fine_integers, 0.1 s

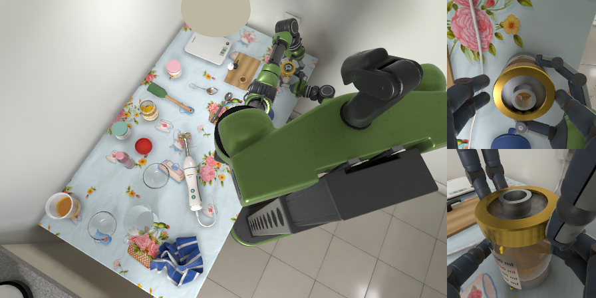R 536 -216 52, 93 16 -34, 17 -98 0, 64, tips 0 -40 145, 12 41 146, -12 40 146. L 546 -214 105, 0 1 -100, -69 -72 -1, 76, tips 0 47 146, 12 -45 147, -12 -45 147. Base. Camera -118 350 1264, 28 -11 -95, -28 -96 3
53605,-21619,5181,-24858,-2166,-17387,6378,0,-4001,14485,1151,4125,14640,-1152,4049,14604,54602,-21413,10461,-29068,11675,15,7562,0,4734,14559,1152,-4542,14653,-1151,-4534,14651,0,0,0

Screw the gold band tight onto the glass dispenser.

53629,-21636,5138,-24858,-2136,-17358,4921,0,-122,13250,1152,974,13943,-1151,854,13807,54518,-21394,10461,-31171,3887,51,7588,0,4769,14586,1151,-4495,14654,-1152,-4525,14646,-2,-1,-1
